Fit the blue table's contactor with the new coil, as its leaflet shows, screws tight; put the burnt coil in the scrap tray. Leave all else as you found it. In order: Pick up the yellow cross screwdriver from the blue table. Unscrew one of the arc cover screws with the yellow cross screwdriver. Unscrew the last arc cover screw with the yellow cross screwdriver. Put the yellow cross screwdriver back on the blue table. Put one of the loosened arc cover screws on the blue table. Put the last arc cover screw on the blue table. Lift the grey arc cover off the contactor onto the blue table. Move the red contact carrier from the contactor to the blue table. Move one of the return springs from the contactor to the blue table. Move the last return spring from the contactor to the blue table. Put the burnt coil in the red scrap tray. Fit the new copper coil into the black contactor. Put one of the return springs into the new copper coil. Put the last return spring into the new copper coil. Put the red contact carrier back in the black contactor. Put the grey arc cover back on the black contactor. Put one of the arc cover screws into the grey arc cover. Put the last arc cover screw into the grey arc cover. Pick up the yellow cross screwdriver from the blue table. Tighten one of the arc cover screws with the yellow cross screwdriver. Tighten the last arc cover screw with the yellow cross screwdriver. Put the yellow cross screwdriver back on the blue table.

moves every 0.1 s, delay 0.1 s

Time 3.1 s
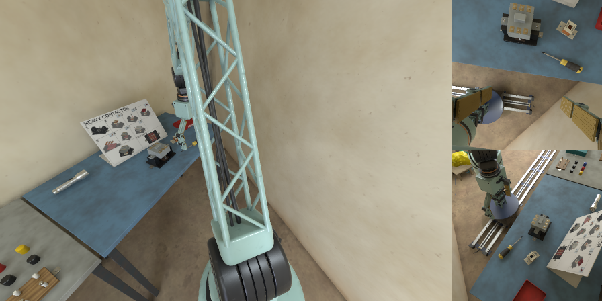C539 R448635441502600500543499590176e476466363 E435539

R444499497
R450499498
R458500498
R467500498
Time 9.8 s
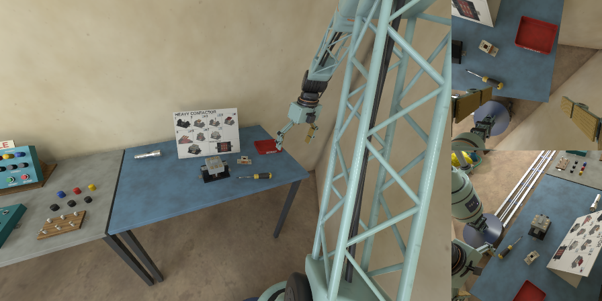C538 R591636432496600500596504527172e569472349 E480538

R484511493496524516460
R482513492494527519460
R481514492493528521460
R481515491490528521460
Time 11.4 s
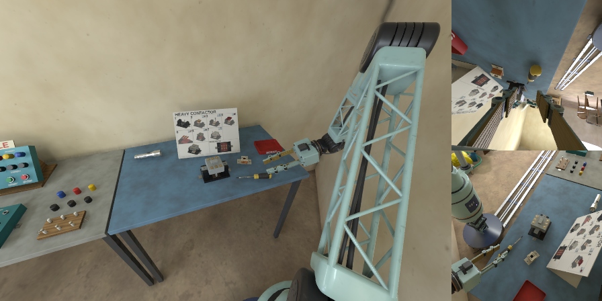C538 R558660418407538496507505400056e612521379 E480538

R496514498494503506500
R499507498
R500503500
hold
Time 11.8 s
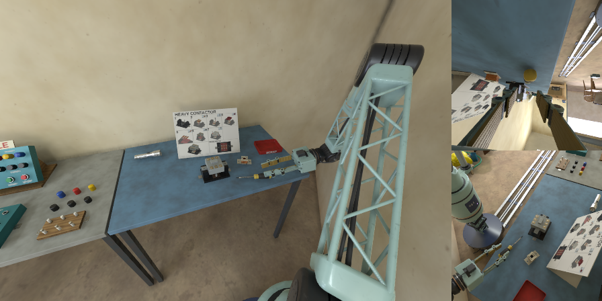C538 R557664417405532496504500400056e615527382 E480538

hold
hold
hold
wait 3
R500503500
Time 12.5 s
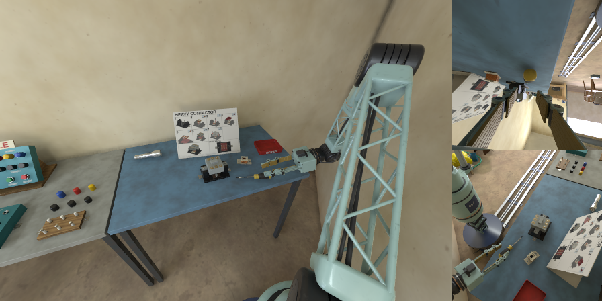C538 R557664417405532496504500400056e614527382 E480538

R500508500
R500514500
R500519500
R500520500
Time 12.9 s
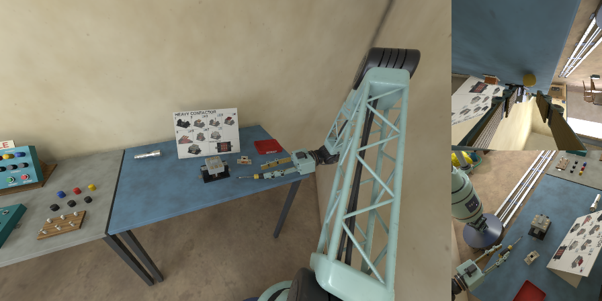C538 R557669417405532496504500400056e616532384 E480538

R499518500500500499500
R499512500
R500506500
hold
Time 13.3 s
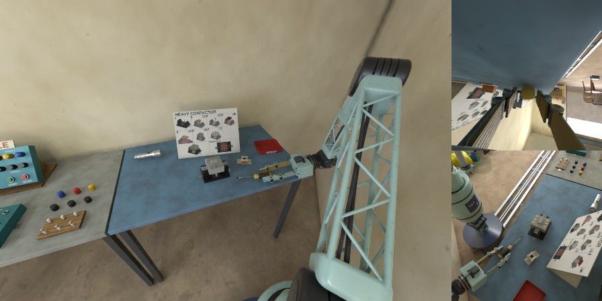C538 R557675417405532496504500400056e617537386 E480538

hold
hold
R500500500500500500460
R500500500500500500460
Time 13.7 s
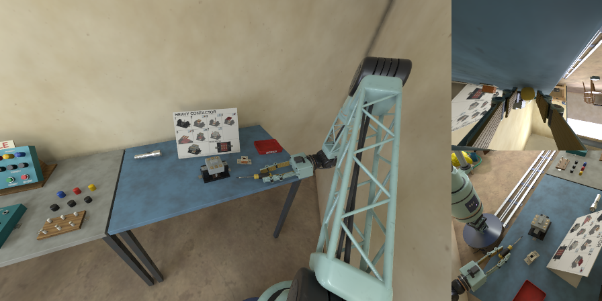C538 R557675417406533496504500400056e617536386 E480538

R500500500500500500460
R500500500500500500460
R500500500500500500460
hold
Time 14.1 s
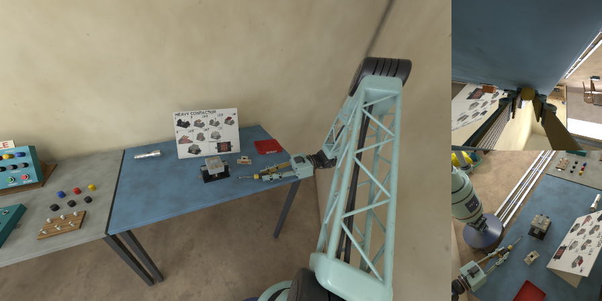C538 R557675417406533496504500400032e617536386 E480538

hold
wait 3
R500495500
R500489500
R500479500
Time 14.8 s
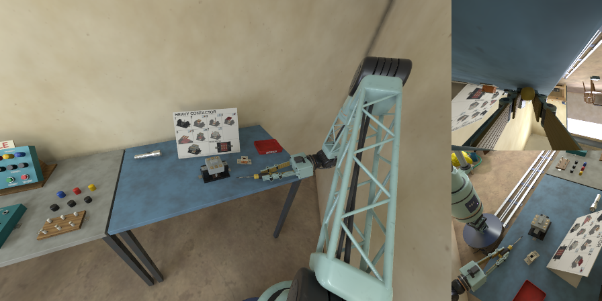C538 R557673417406533496504500400032e616534385 E480538

R500471500
R498466500499499499500
R495464501497500497500
R488462503495500493500
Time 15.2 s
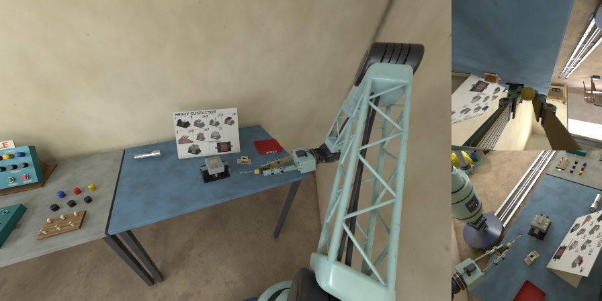C538 R556661417406535496503499400032e611520379 E480538

R482462505493501489500
R476466506491502485500
R474469506490503483500
R473470507489505482500
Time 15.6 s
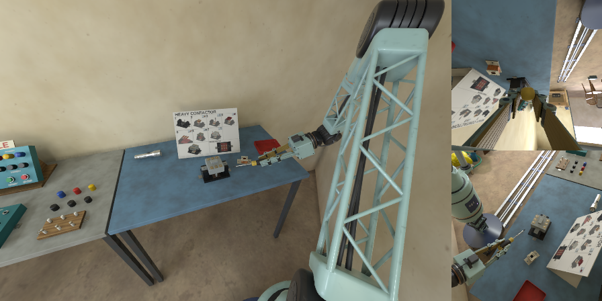C538 R548645419415552494499487401032e592497369 E480538

R472470507489506480500
R470470508490506479500
R469471508490506478500
R471471507491507479500
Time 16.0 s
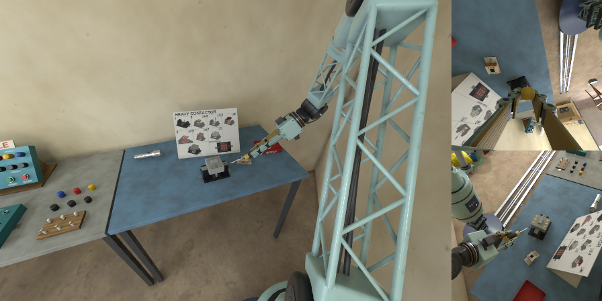C538 R535632423433574490483473405032e568477357 E480538

R471472507492508480500
R472472507493508480500
R472473508494508480500
R472473507494509481500
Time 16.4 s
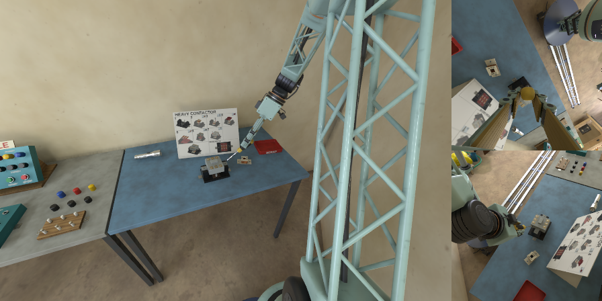C538 R523620426459590486463470412032e548467346 E480538

R471473507495510480500
R471472507496510480500
R470472507496509479500
R470476508496510478500
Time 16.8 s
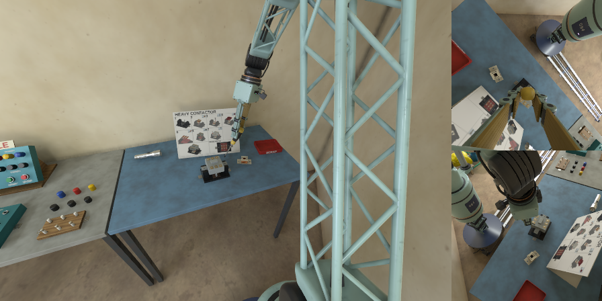C538 R510607429486598484442479421032e531465342 E480538

R469480508497510478500
R475491506498508481500
R482504504499506486500
R491519502499504493500
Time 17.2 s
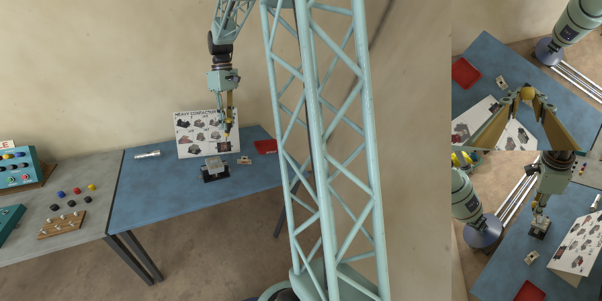C538 R498600432514597481428497431032e515470346 E480538

R496529501499502498500
R499535500500501500500
R500535500
R501527499
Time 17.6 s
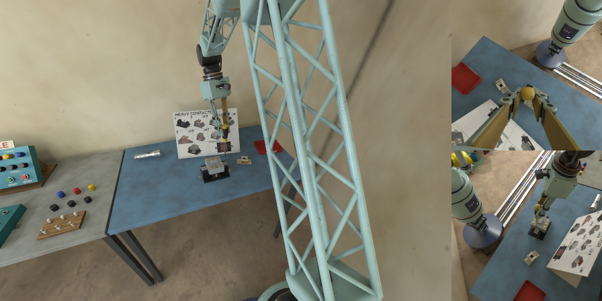C538 R496615433518596479426499433032e512475353 E480538

R500518500
R500508499
hold
R500499500
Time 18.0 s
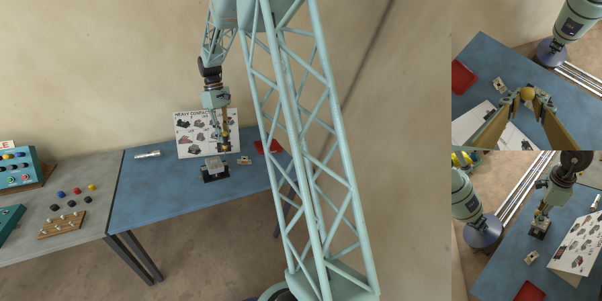C538 R497620432518596480426500433032e512476354 E480538

hold
hold
hold
hold
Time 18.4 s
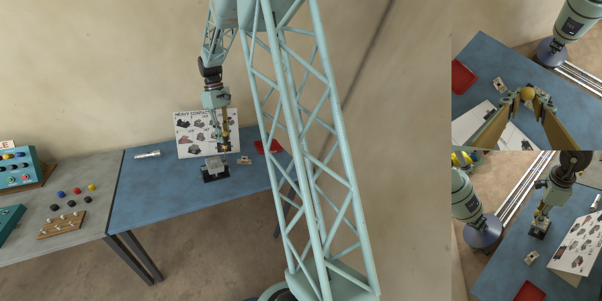C538 R496620433518596480426500433032e512476354 E480538

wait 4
R500501500
R499503500
R499504500
R500504500
R500503500
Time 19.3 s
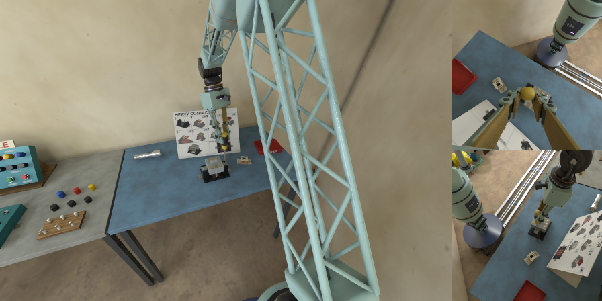C538 R496621433518596480426500433032e511477355 E480538

R499503499500499500500
R499503498500493500500
R498503498499485500500
R499504497499475500500
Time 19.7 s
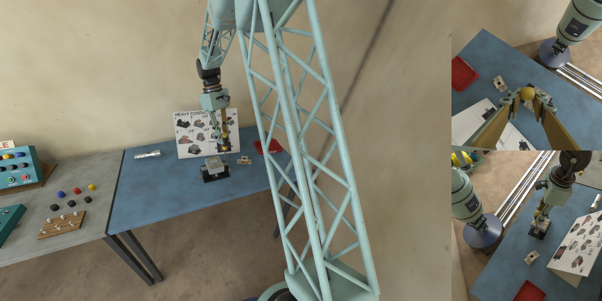C538 R496622432521596483434501425032e510476353 E480538

R499503495499466501500
R500503494499457501500
R501503494498451501500
R502503496497450500500
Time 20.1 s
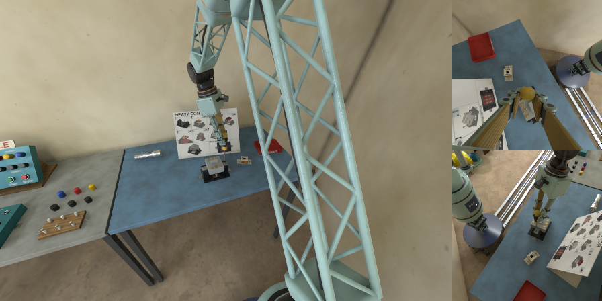C538 R495622430527596500492503400032e508470343 E480538

R503503496497451500500
R504502497497454499500
R504502497497457499500
R504502498497460498500
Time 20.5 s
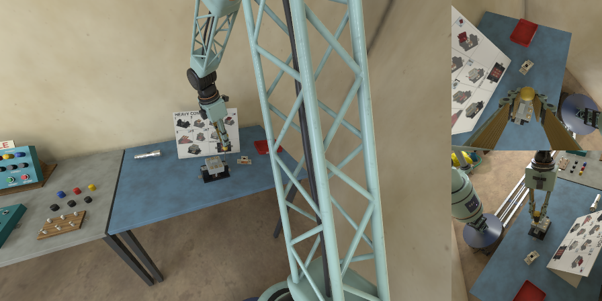C538 R496622429521596519560503420032e512462332 E480538

R503502499497464498500
R503502499497468498500
R503502500498470497500
R503502500498472497500
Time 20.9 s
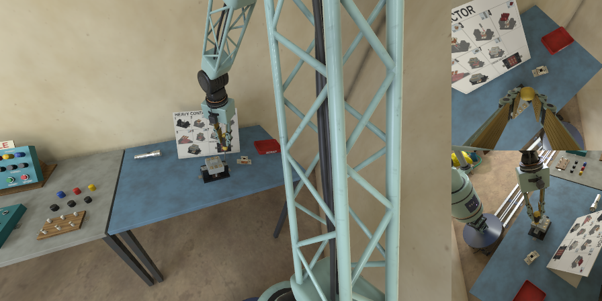C538 R497622429509596526592502461032e518458326 E480538

R503502500499474497500
R502502500499476497500
R502502500499478497500
R502502500499478497500
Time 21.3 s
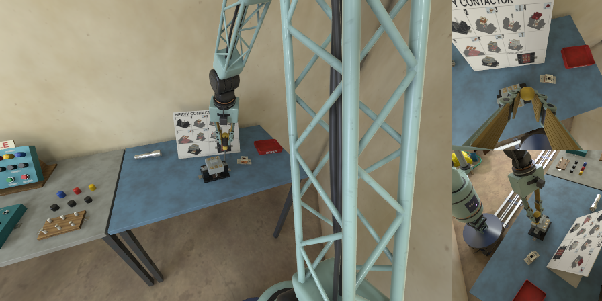C538 R498622429499596528600502499032e523457325 E480538

R503502500499479498500
R503502500500479498500
R503502501500479498500
R502502501500479498500
